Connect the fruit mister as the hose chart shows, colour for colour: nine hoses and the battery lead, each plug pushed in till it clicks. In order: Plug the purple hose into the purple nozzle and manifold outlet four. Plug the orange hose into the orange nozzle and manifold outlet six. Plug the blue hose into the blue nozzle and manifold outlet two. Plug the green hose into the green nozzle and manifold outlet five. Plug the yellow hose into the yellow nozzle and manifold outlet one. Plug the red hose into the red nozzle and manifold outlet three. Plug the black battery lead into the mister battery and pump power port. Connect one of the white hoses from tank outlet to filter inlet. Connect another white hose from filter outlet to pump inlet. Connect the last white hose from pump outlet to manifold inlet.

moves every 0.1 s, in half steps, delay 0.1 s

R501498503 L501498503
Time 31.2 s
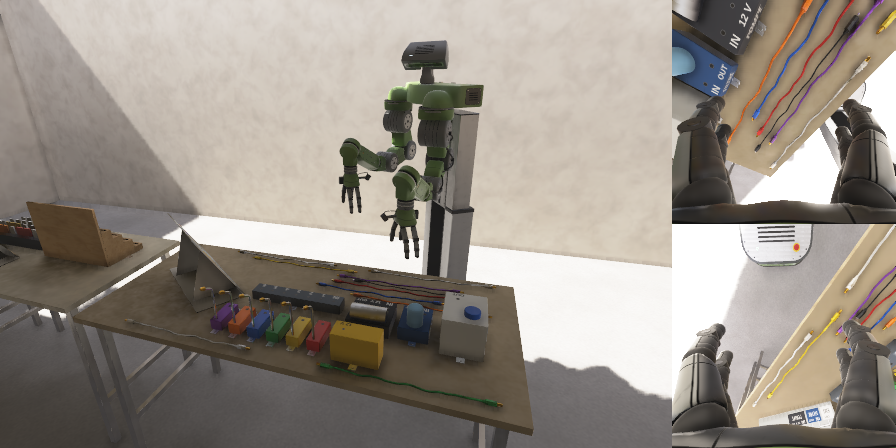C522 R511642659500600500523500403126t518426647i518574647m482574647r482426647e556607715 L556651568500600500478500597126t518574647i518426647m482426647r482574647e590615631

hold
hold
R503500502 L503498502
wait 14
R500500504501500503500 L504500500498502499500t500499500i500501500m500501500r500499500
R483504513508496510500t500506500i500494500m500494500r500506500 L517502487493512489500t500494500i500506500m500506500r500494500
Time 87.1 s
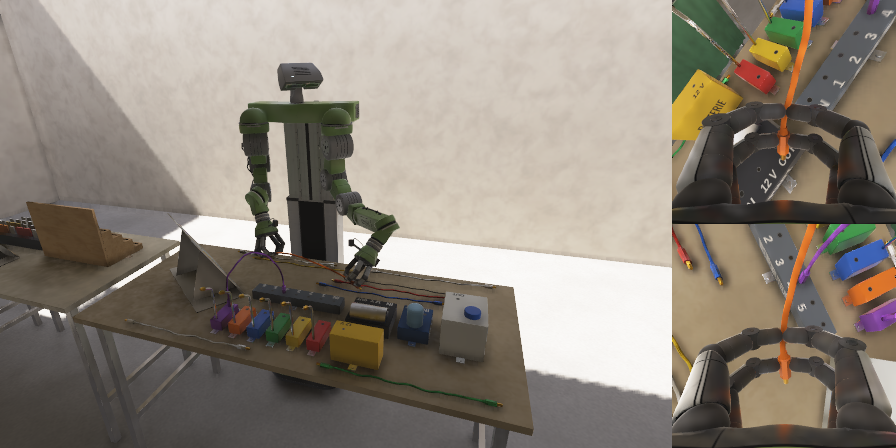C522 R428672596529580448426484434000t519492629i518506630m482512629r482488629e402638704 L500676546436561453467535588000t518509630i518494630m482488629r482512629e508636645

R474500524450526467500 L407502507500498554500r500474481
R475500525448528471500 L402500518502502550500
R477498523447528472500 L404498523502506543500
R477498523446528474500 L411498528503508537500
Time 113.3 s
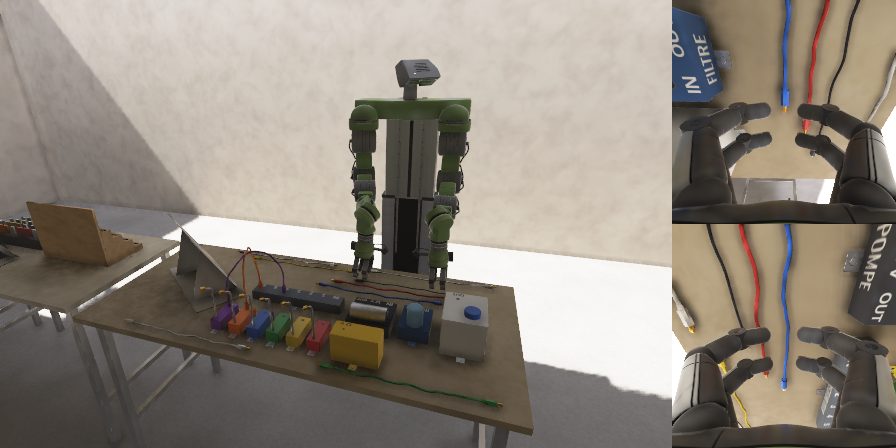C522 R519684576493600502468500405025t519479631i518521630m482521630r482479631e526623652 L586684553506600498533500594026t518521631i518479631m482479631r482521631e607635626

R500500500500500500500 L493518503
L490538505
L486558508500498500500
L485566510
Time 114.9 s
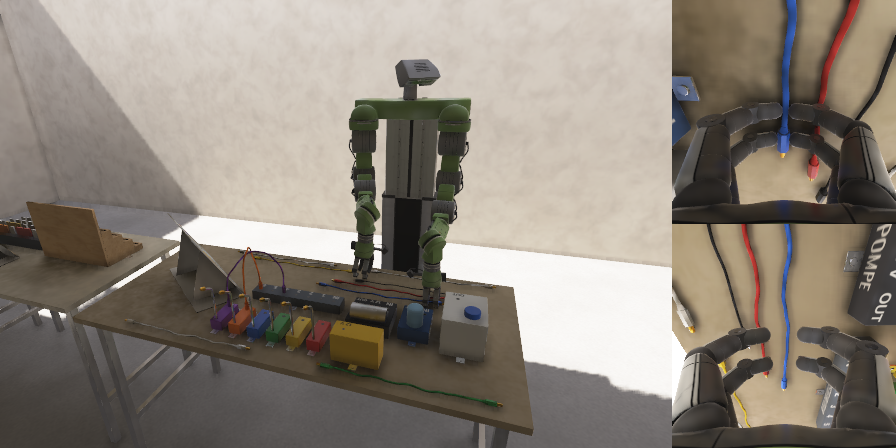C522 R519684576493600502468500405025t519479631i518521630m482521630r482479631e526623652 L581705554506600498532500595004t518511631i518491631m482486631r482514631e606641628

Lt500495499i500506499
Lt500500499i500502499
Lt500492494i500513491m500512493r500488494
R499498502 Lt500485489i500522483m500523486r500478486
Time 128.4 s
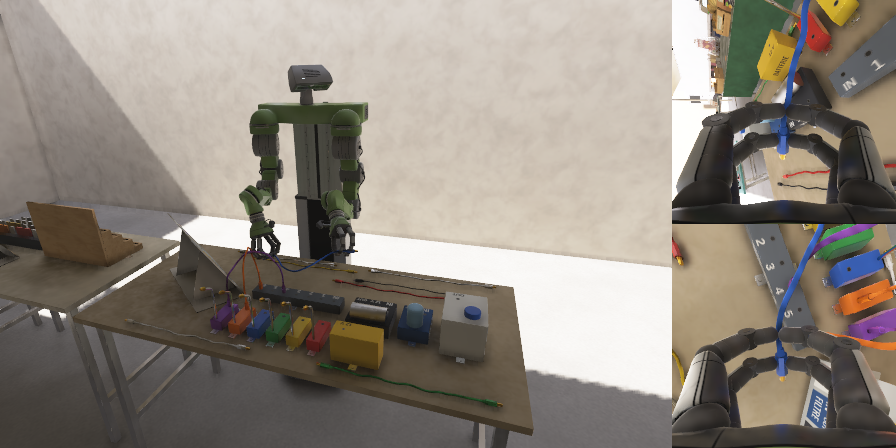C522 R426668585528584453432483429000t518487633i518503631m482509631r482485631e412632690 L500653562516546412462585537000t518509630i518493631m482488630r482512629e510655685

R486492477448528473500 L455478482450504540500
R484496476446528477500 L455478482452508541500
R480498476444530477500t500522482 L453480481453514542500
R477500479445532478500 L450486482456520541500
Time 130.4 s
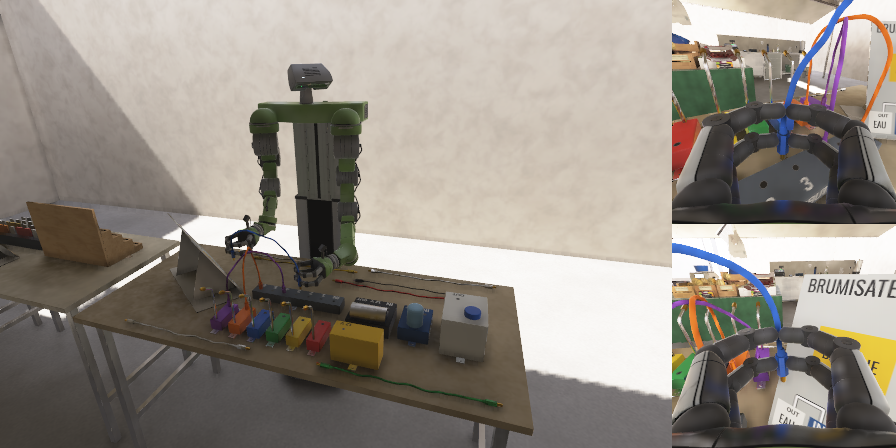C522 R393655579459505409409500541000t518487633i518503631m482509631r482485631e412634711 L458675556425503434434500575000t518509630i518494630m482488630r482512629e507655672

R501498503 L501496503
hold
hold
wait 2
R502498501 L502500501
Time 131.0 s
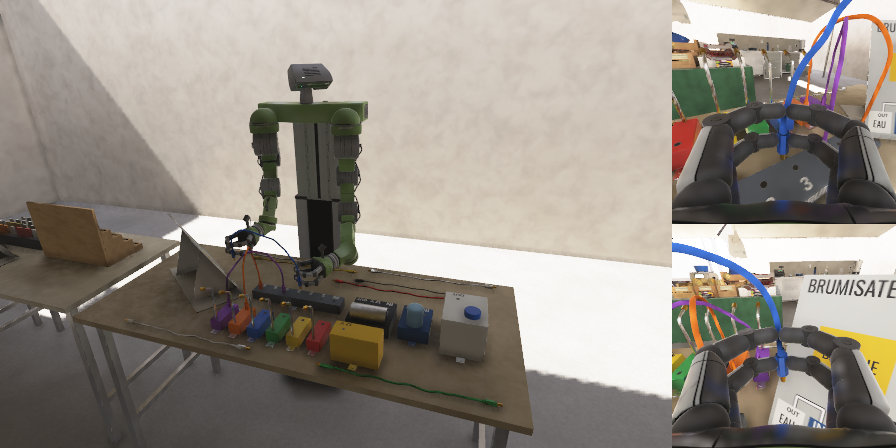C522 R393655579459505409409500541000t518487633i518503631m482509631r482485631e412634711 L458675556425504434434500575000t518509630i518494630m482488630r482512629e507654672

hold
hold
L498498499
L487496490
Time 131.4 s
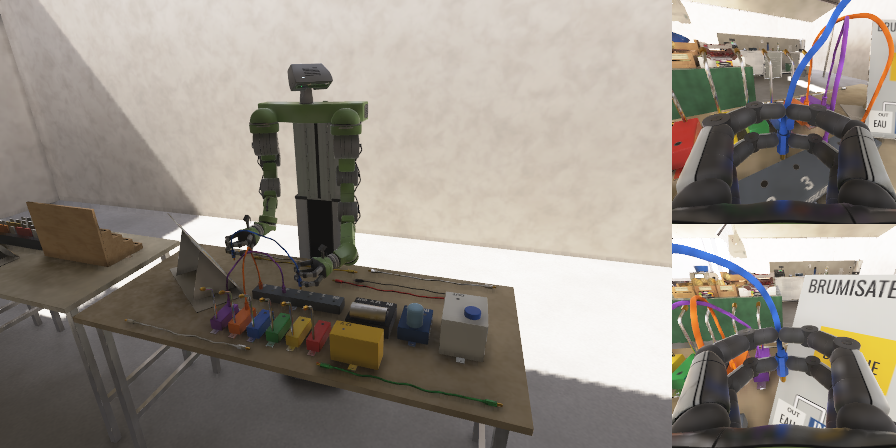C522 R393655578459505409409500541000t518487633i518503631m482509631r482485631e412634710 L458675556425504434434500575000t518509630i518494630m482488630r482512629e507654672

L471496478
L456498464
L445500455
L436498444
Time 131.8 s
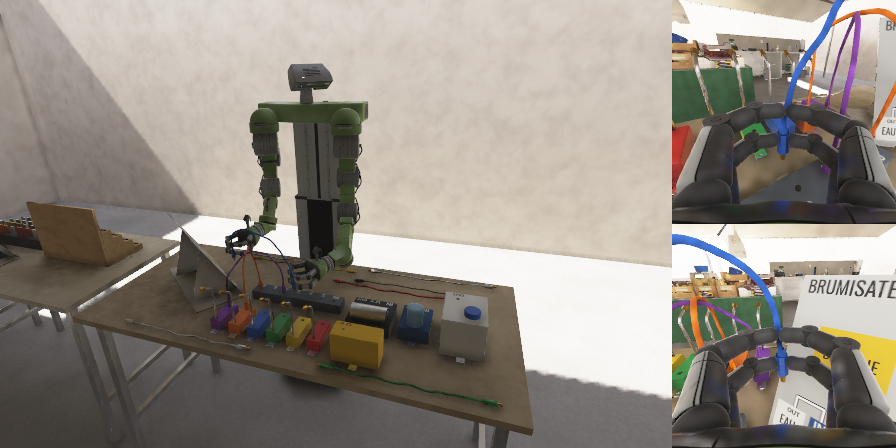C522 R393655578459505409409500541000t518487633i518503631m482509631r482485631e412634710 L449675548425504434434500575000t518509630i518494630m482488630r482512629e506654664

L430496438501500498500
L430498441
L438500448
L449506457501498498500
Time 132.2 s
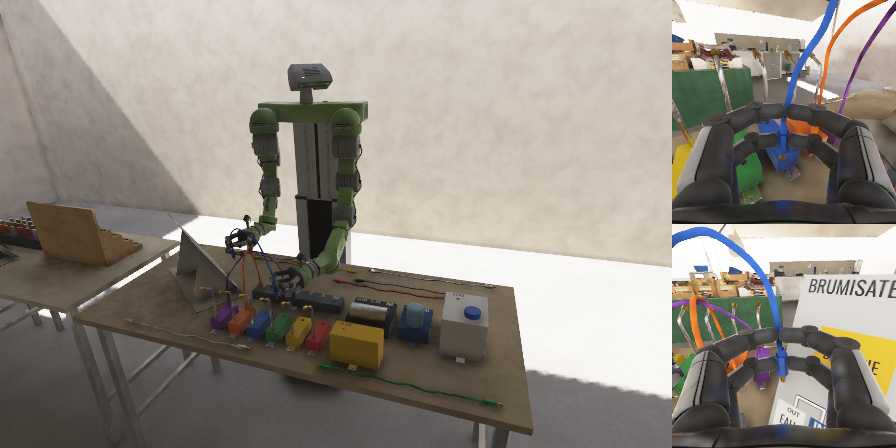C522 R393655578459505409409500541000t518487633i518503631m482509631r482485631e412634711 L437675537425504434434500575000t518509630i518494630m482488630r482512629e502653652

L460510466
L473516479
L484516488
L493510496
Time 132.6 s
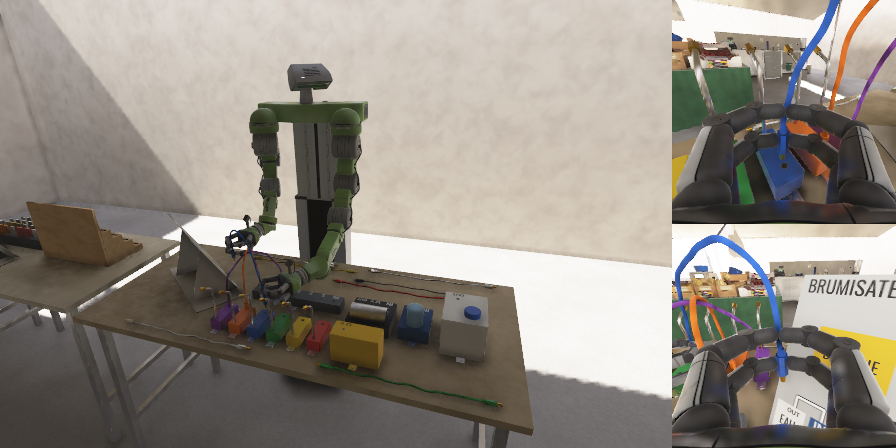C522 R393655578459505409409500541000t517487633i518503631m482509631r482485631e412634711 L429677530425505434434500575000t518509630i518494630m482488630r482512629e498651643

hold
hold
hold
hold
hold
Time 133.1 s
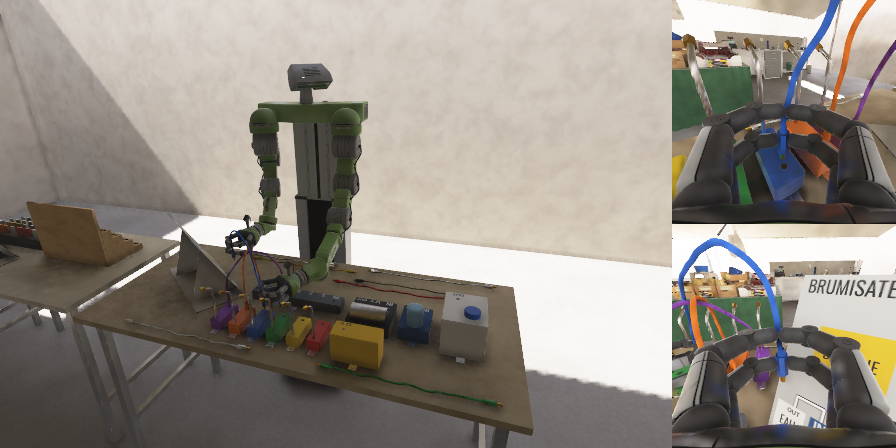C522 R393655578459505409409500541000t517487633i518503630m482509631r482485631e412634711 L429678530425505434434500575000t518509630i518494630m482488630r482512629e497651641

L501504503501500503500
L499512506500500504500
L499514506498500503500
L501512503
L502512501
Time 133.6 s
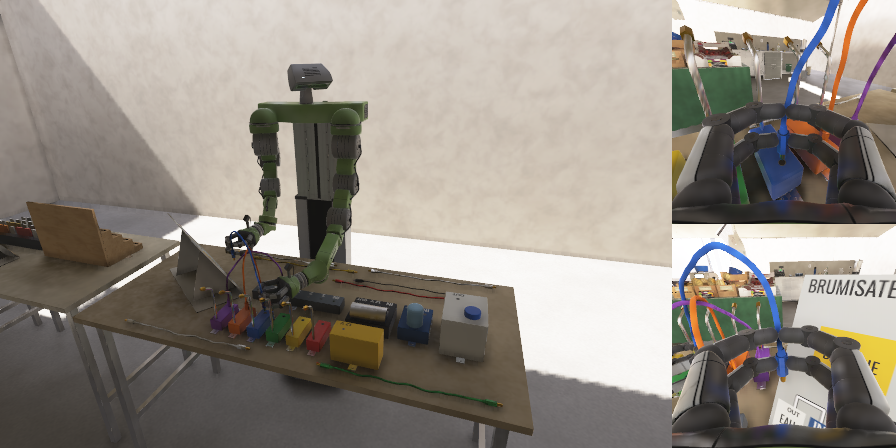C522 R393655578459505409409500541000t517487633i518503630m482509631r482485631e412634711 L428681530425503434434499575000t518509630i518494630m482488630r482512629e497651641

L501514503
L501512503
L501512503
L501514503
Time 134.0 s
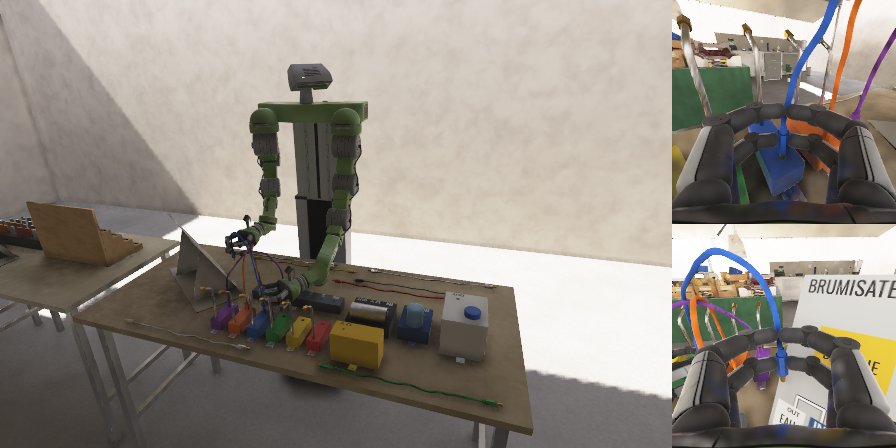C522 R393655578459505409409500541000t517487633i518502630m482509631r482485631e412634711 L428683531425503434434499575000t518509630i518494630m482488630r482512629e496651640

R502500501 L501518503
L501520503
L502520501
L502522504
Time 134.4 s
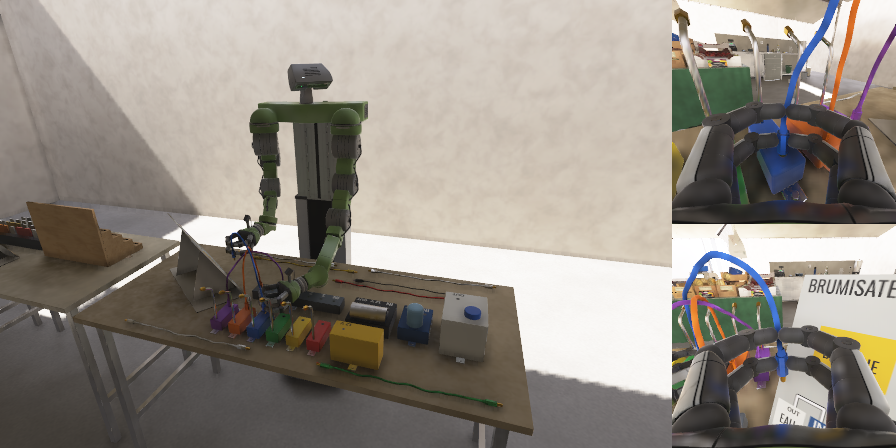C522 R394655579459505409409500541000t517487633i518502630m482509631r482485631e412634710 L428685530425502434434499575000t518509630i518494630m482488630r482512629e496651638

L502524504
L502526504
L502526504
L502528504m500527480
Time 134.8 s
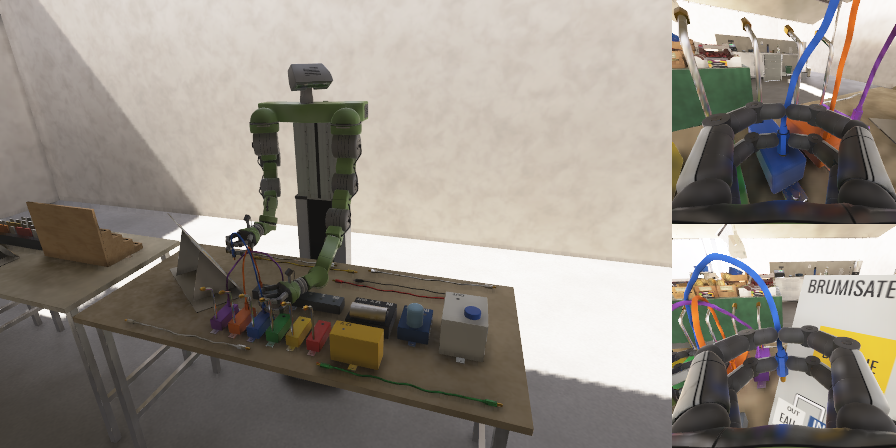C522 R394655579459505409409500541000t517487633i518503630m482509631r482485631e412634710 L428685530425502434434500575000t518509630i518494630m482488629r482512629e496651638

L502528504
hold
L502528504
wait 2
L502530504501500498500
L501532505500500496500
L503534507
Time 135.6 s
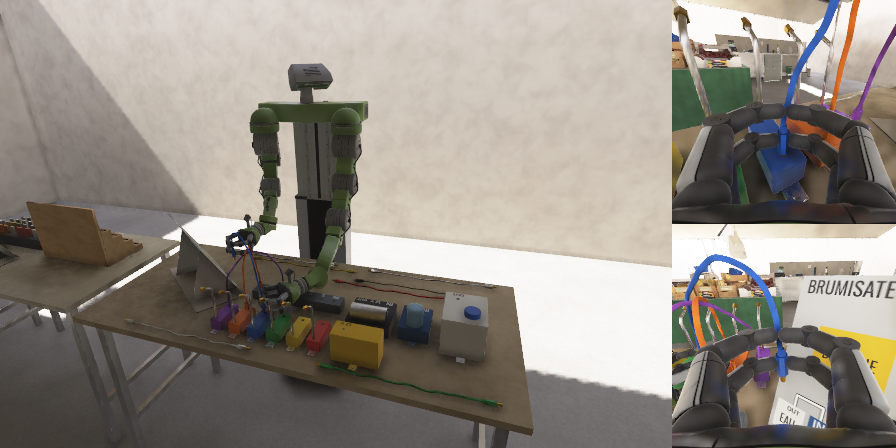C522 R394655579459505409409500541000t517487633i518503630m482509631r482485631e412634710 L428685530425501434434500575000t518509630i518494630m482488629r482512629e496651637

L503534507503500499500
L502528504503500502500
L502530504505500503500
L502532504
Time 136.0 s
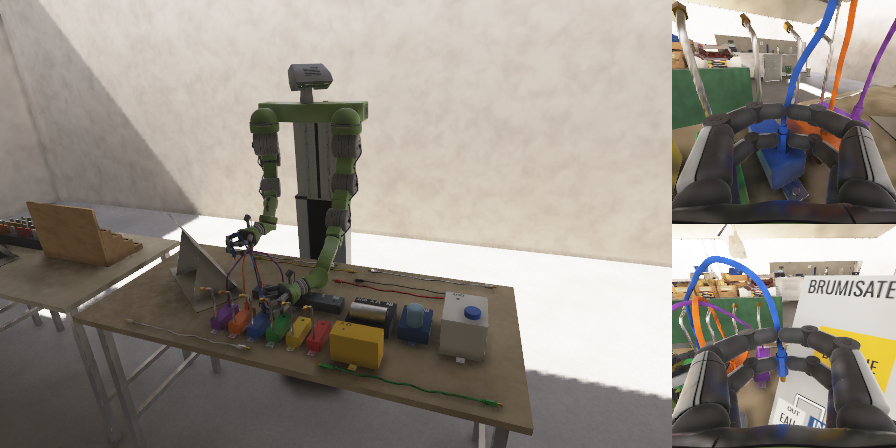C522 R394655579459505409409500541000t517487633i518502630m482509631r482485631e412634710 L428686531425501434434499575000t518509630i518494630m482488630r482512629e496651637

L503534507
L503536507502500497500
hold
hold
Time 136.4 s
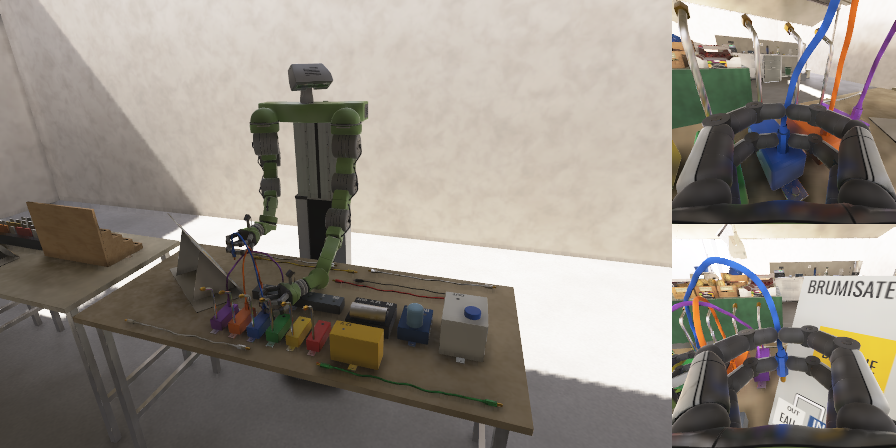C522 R394655579459505409409500541000t517487633i518502630m482509631r482485631e412634710 L428686531425501434434499575000t518509630i518494630m482488629r482512629e496651637

L503538507
hold
L504538509
hold
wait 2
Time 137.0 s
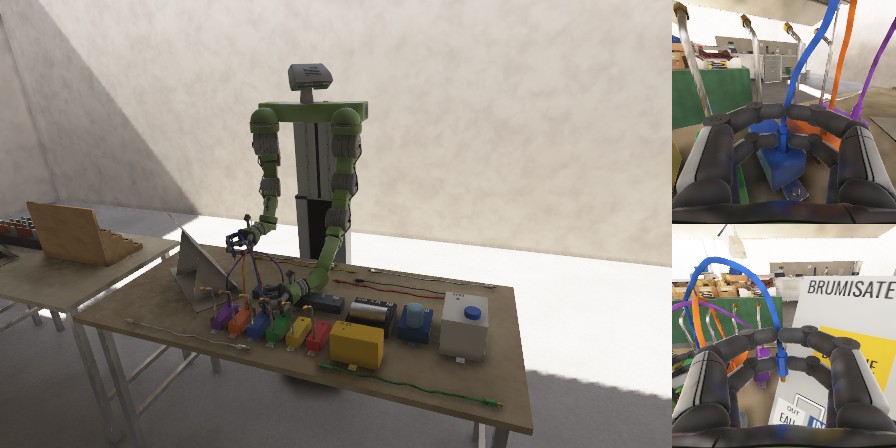C522 R394655579459505409409500541000t517487633i518502630m482509631r482485631e412634710 L428686531425500434434500575000t518509630i518494630m482488630r482512629e496651637

L502532508
L503528507t500487490i500521483m500522485r500479486
Lt500497497i500505494m500509495r500492495
L504524509t500506500i500492499m500498500r500503500
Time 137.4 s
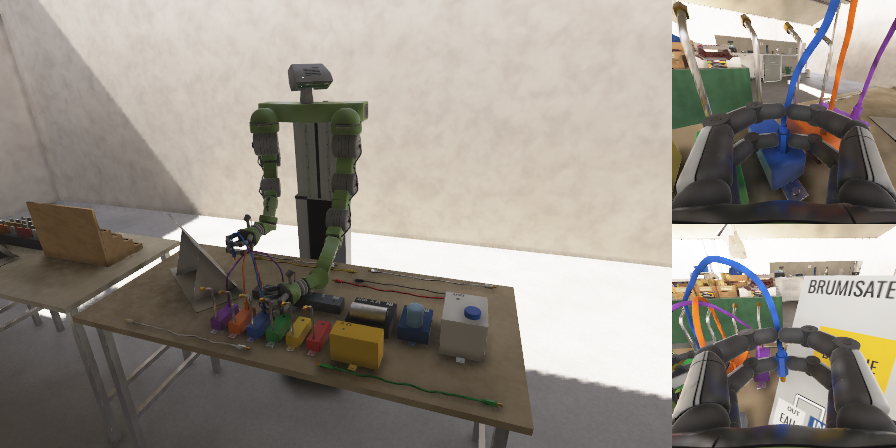C522 R394655579459505409409500541000t517487633i518502630m482509631r482485631e412634710 L429686531425501434434499575000t518509630i518494630m482488630r482512629e496651637

L511508513t500508501i500489500m500495501r500505501
L516482519t500508502i500489501r500506502
L530450528t500504501i500494501r500504501
L545440541t500501500i500499500m500499500
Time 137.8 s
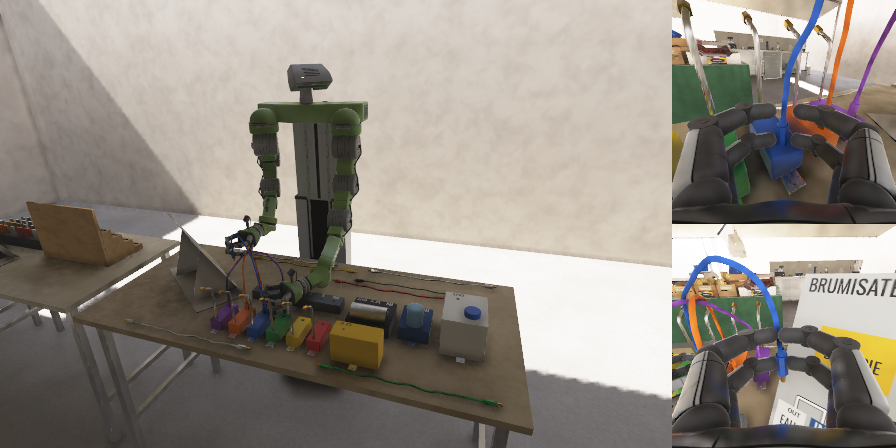C522 R393655578459505409409500541000t517487633i518502630m482509631r482485631e412635710 L431685533425503434434499575018t518517631i518483630m482484631r482516630e497653641

L561460558t500499500i500501500
L571482564r500499500
L573494568
L570488570496500502500t500503500i500497500m500497500r500503500
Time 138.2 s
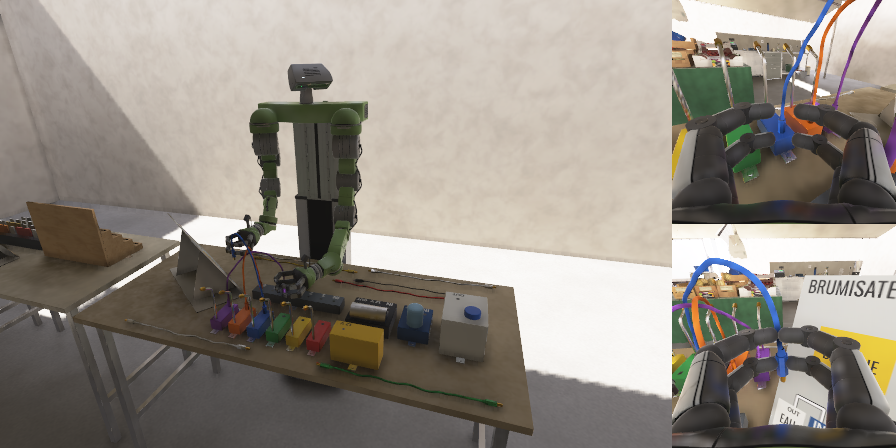C522 R394655579459505409409500541000t517487633i518502630m482509631r482485631e412634711 L444678545425503434434499575018t518517631i518483630m482483631r482516630e503654657

L559474583485496510500t500504500i500496500m500496500r500507501
R505498503 L545452595471490517500r500507501
R521502504498494499500 L525436597456486527500r500503500
R542508500498488499500 L512426592449482534500
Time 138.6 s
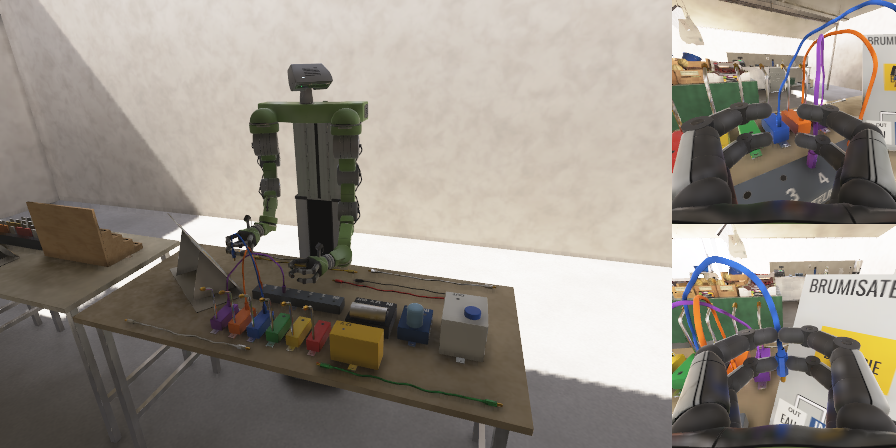C522 R395655579461505408408500539000t517487633i518502630m482509631r482485631e412635711 L455669564430484430429505570025t518520631i518480630m482479631r482521631e508656681

R564516495498484499500 L518426586448474539500
R585520491500480500500 L532432583454466540500
R604526491498474499500 L555438583464456539500
R618528490497470501500 L574448582480448537500
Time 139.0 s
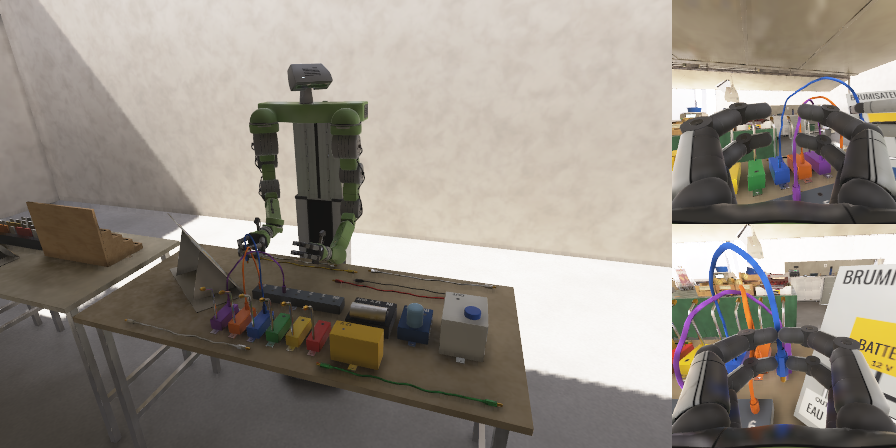C522 R412659577474504404404501526000t517487633i518502630m482509631r482485631e411637710 L461653582455446428414504551025t518521631i518479630m482479631r482521630e514656693

R625528492498468499500 L591468577499444532500
R627530491498468499500 L601490569519444526500
R628530489498470499500 L602518560537448513500
R628530486499470497500 L596540549550456502500
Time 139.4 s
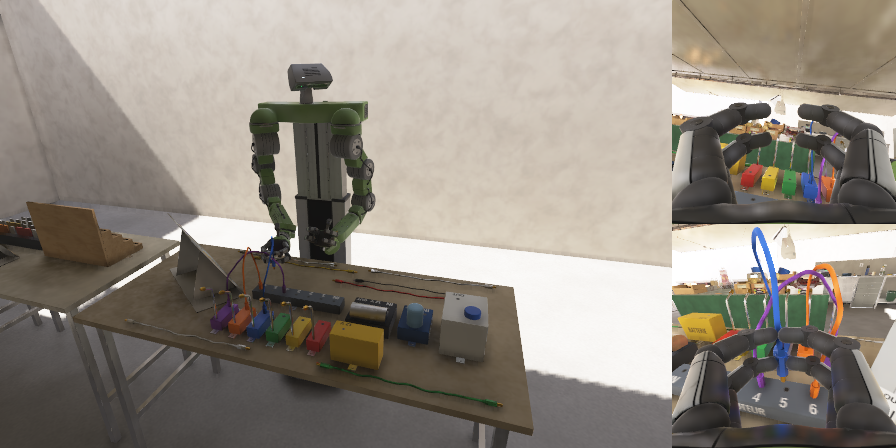C522 R439665575494502400400501506000t517486633i518502630m482509631r482485631e413642705 L482649596494451413402486514025t518521631i518479630m482479631r482521630e533649702

R623532479501472498500 L584556542558468493500
R613532468501476498500 L574562540559476487500
R583526448500484500500 L561558535554484484500
R550522430 L551552528547490484500
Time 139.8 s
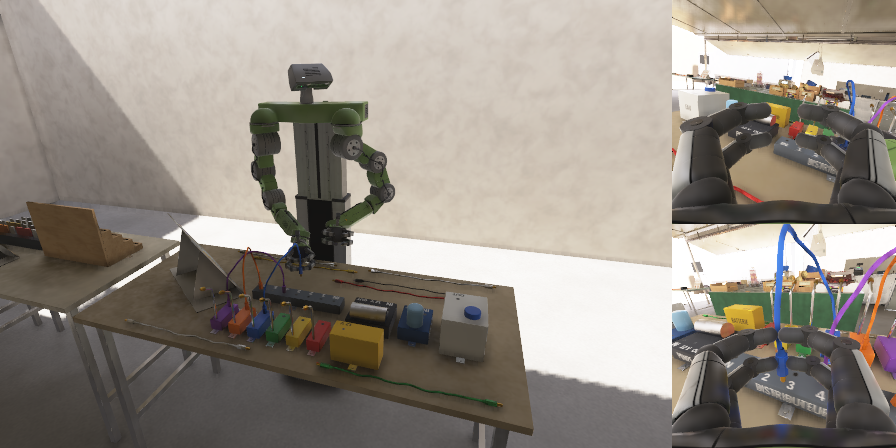C522 R461671570509502400400502491000t517486633i518502630m482509631r482485631e417645697 L497660604508483402401491493025t518521631i518479630m482479631r482521630e550640701

R523524427 L536542522536492487500
R509530440 L525532517524494491500
R499530460 L510516511512496496500
R496526476 Le514522499
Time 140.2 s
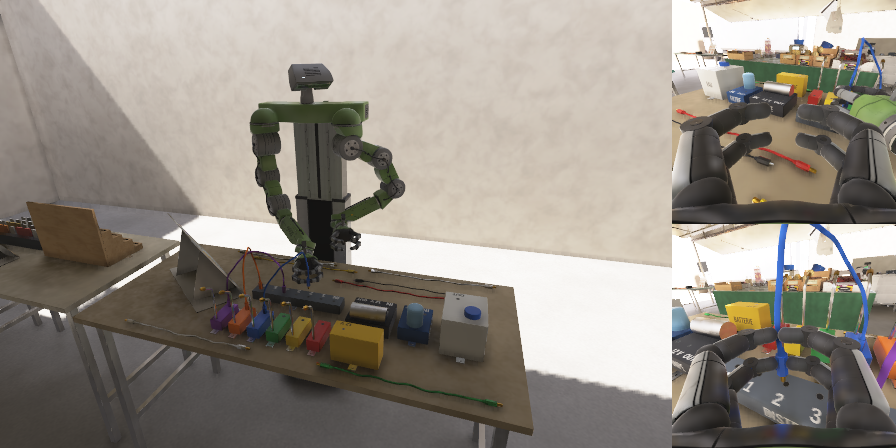C522 R467676556511502401401502489000t517486633i518502630m482509631r482485631e425648683 L505668607512505401401501488025t518521631i518479630m482479631r482521630e561633695

R496516491 Le508524507
R497506498 Le507524511
Rt501523481 Le510522511
Le510522511
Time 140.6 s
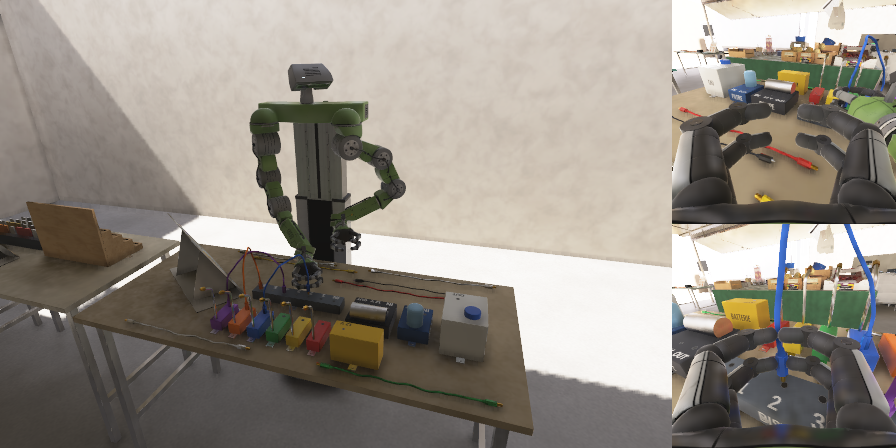C522 R466679554511502401401502489000t517486633i518502630m482509631r482485631e426649679 L505669608513506401401501487025t518521631i518479630m482479631r482521630e562632693

Le510522511
Rr500532477 Le510522511
Le510522511
R497498501m500470475r500532476 Le510522511
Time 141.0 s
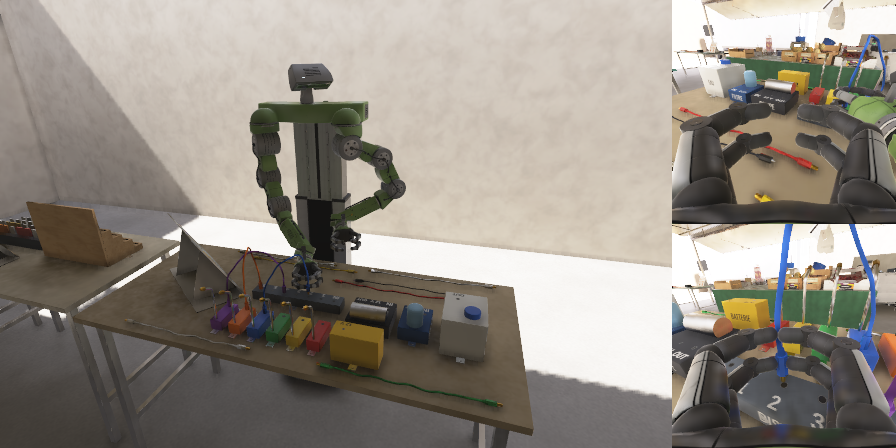C522 R466679554511502401401502489000t518486634i518502630m482509631r482485631e426649679 L505669608513506401401501487025t518521631i518479630m482479631r482521630e562632693

Le510522511
Le510522511
Le510522511
Le510522511
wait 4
Rt501524480
hold
hold
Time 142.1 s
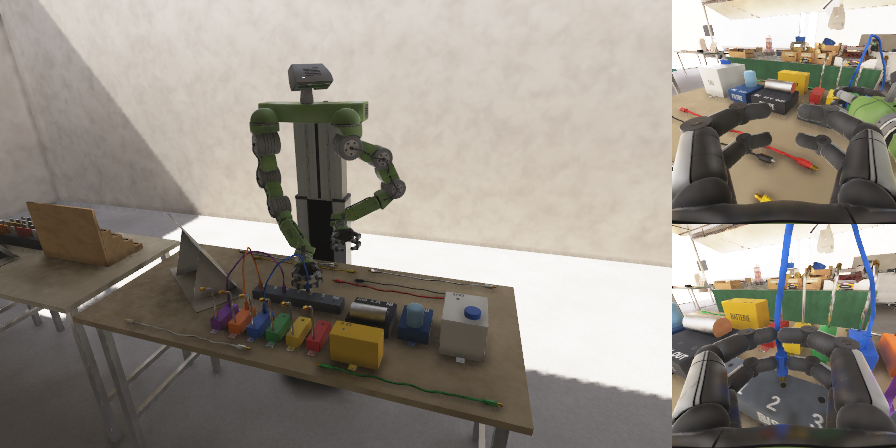C522 R466679554511502401401502489000t518487634i518502630m482509632r482485632e426649679 L505669608513506401401501487025t518521631i518479630m482479631r482521630e562632693

hold
hold
hold
hold
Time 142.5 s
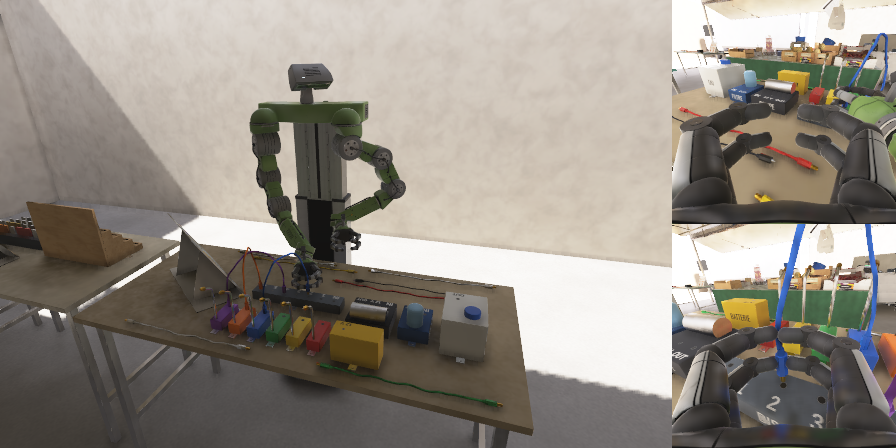C522 R466679554511502401401502489000t519487634i518502630m482509632r482485632e426649679 L505669608513506401401501487025t518521631i518479630m482479631r482521630e562632693

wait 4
R500502500501500503500
R500508496503500507500
R501512494502500508500
R502512497
R500514500
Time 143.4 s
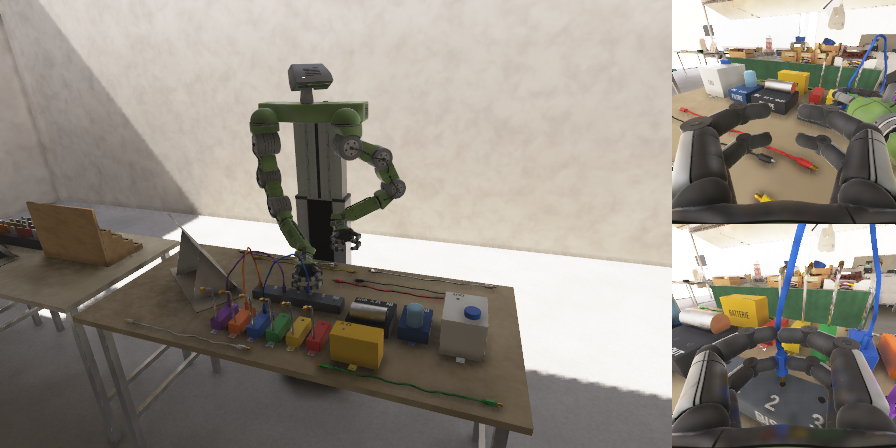C522 R467681553511504401401498489000t519487634i518502630m482509632r482485632e427648677 L505669608513506401401501487025t518521631i518479630m482479631r482521630e562632693

R499512502
R498516503
R498522503502498501500
R496526502
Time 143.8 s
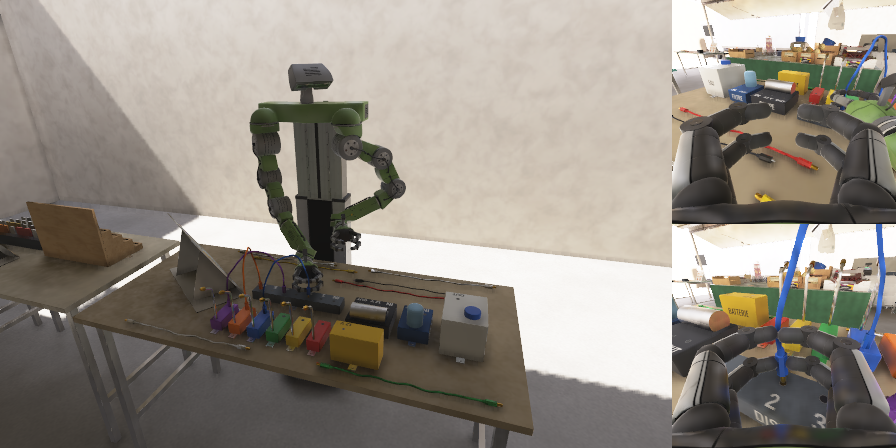C522 R467682552511503401401498489000t519487634i518502630m482509631r482485632e427649676 L505668608513506401401501487025t518521631i518479630m482479631r482521630e562632693

R495530504504498500500
R495532504
R495534504505498503500
hold
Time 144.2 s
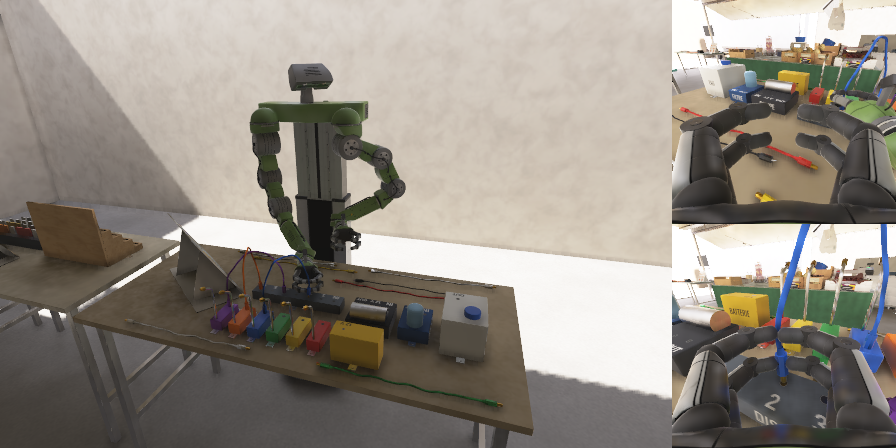C522 R467682552512503401401498488000t519487634i518502630m482509631r482485631e427649676 L505668608513506401401501487025t518521631i518479630m482479631r482521630e562632693

R496536507505498503500
hold
hold
R494538506505498503500
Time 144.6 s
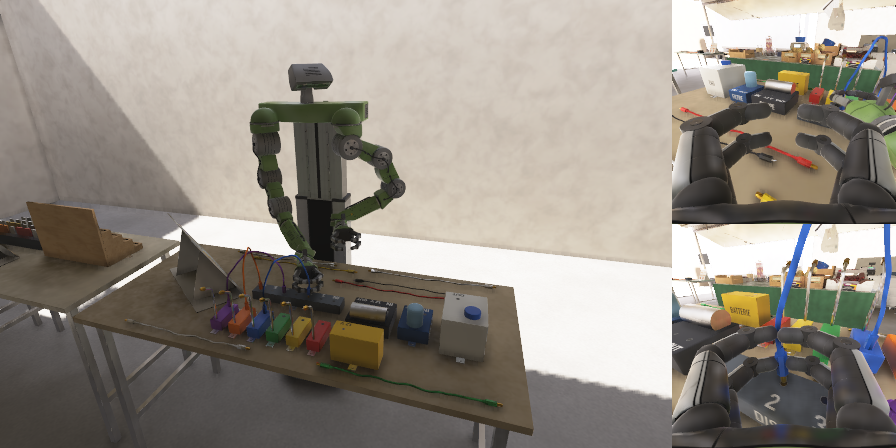C522 R467682552513503401401497487000t519487634i518502630m482509631r482485631e427649676 L505668608513506401401501487025t518521631i518479630m482479631r482521630e562632693

hold
hold
L499502495503500499500
hold
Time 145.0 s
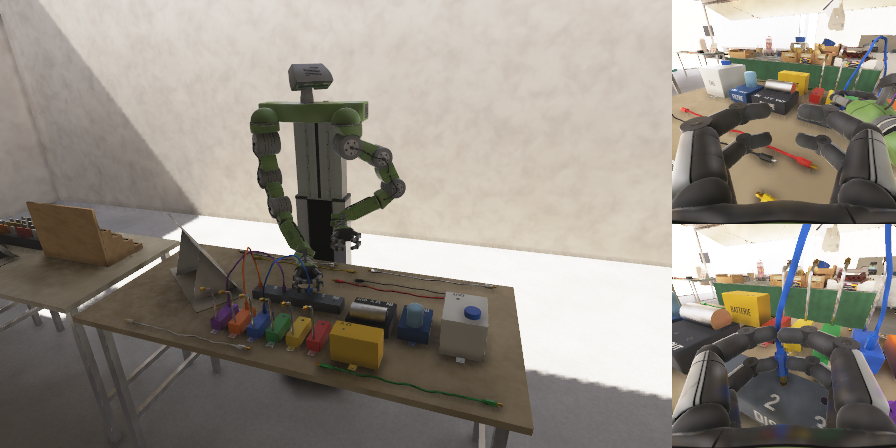C522 R467682552513504401401497487000t519487634i518502630m482509631r482485631e427649676 L505668608513506401401501487025t518521631i518479630m482479631r482521630e562632693

hold
R497506501
R495508504
R495500504
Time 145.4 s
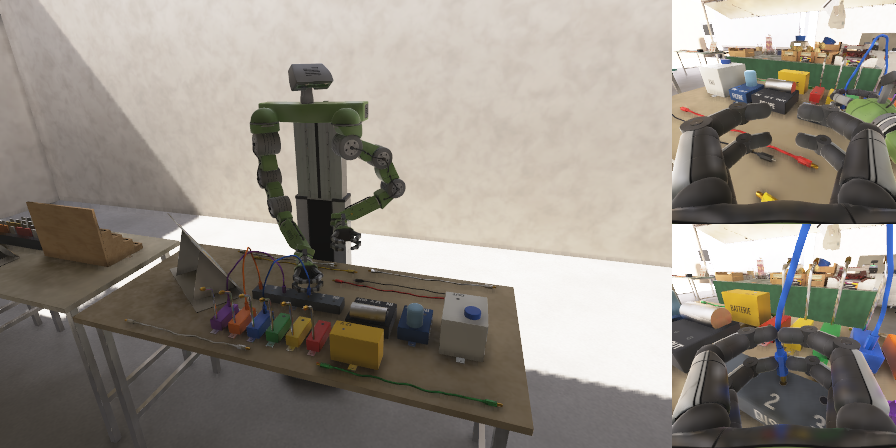C522 R467682552513506401401497486000t519487634i518502629m482509632r482485631e427648676 L505669608513507401401501487025t518521631i518479630m482479631r482521630e562632694

R497490505
R497488505
hold
Ri500472477
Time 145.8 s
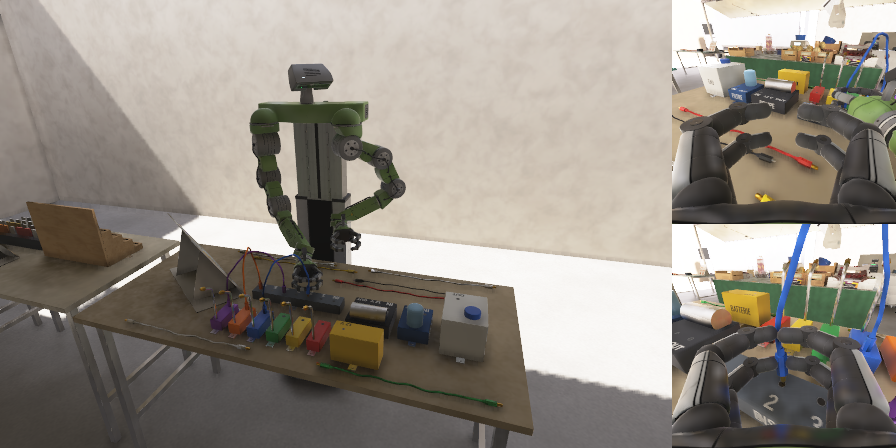C522 R467681553513506401401496486000t519487634i518502629m482509632r482485631e426647678 L505669607513507401401501487025t518521631i518479630m482479631r482521630e562632694

hold
hold
hold
hold
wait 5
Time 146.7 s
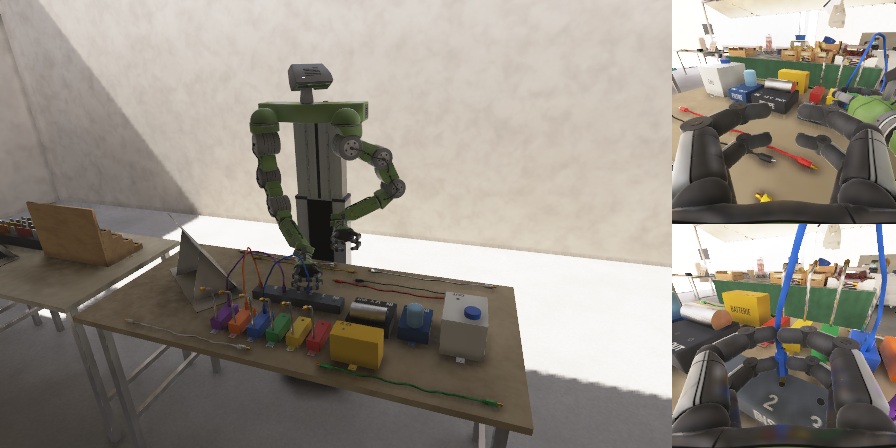C522 R467681553513506401401496486000t519486634i518501629m482509632r482485632e426648678 L505669608513507401401501487025t518521631i518479630m482479631r482521630e562632694

hold
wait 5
R499506502
R499514502498500499500
R499516502
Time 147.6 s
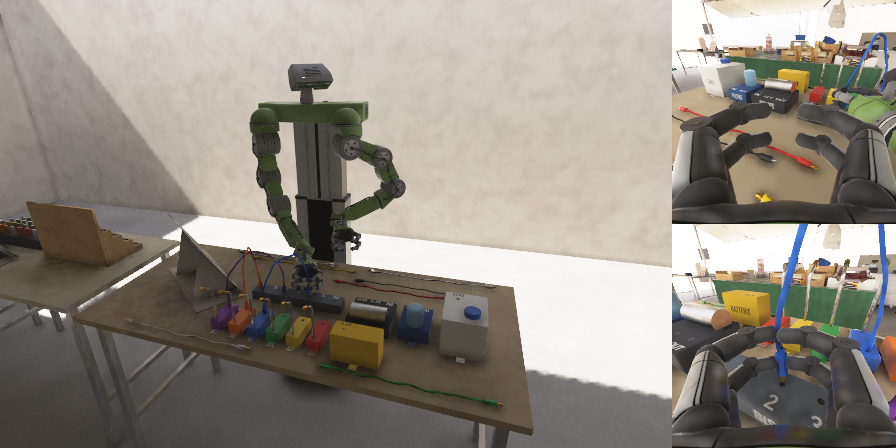C522 R467682553513506401401496486000t519486634i518501629m482509632r482485632e426648678 L505669608513507401401501487025t518521631i518479630m482479631r482521630e562632694

R499516502
R498520503
R497520501
R497524501
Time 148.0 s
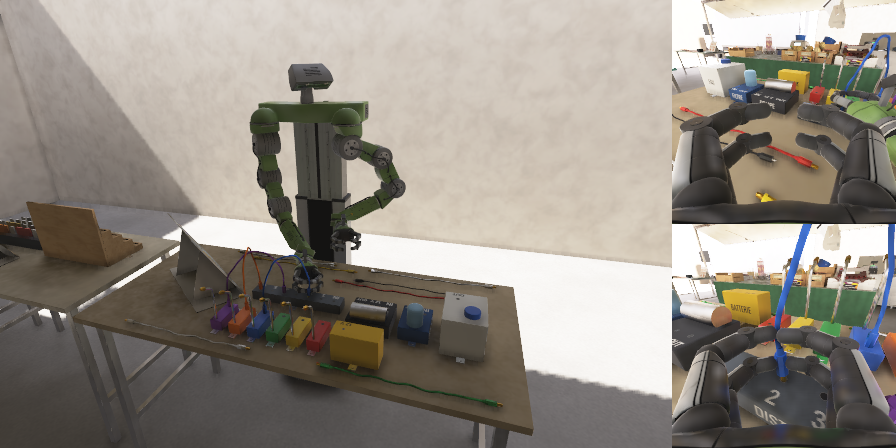C522 R467683553513504401401497486000t519486634i518501629m482508631r482485632e427649677 L505669608513507401401501487025t518521631i518479630m482479631r482521630e562632694

R495526501
R496528502503498502500
R496532502
R495532504
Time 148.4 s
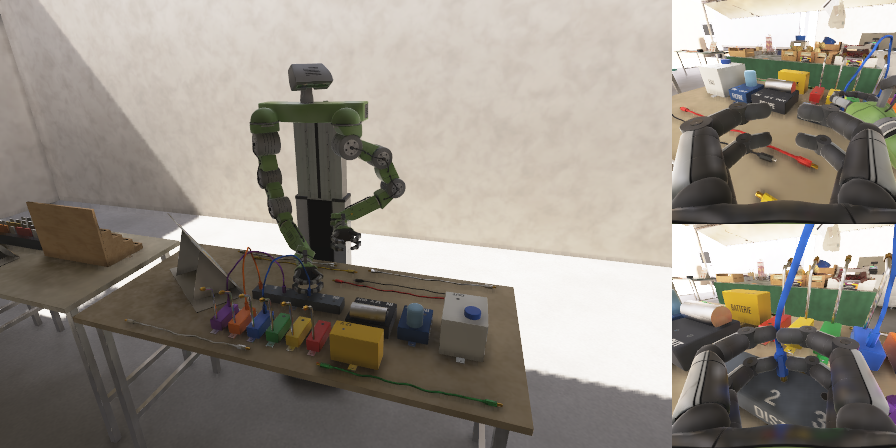C522 R467684553514504401401497486000t519486634i518501629m482508631r482485632e427649677 L505669608513507401401501487025t518521631i518479630m482479631r482521630e562632694

R495534504
R495532504506498501500
R495534504
hold
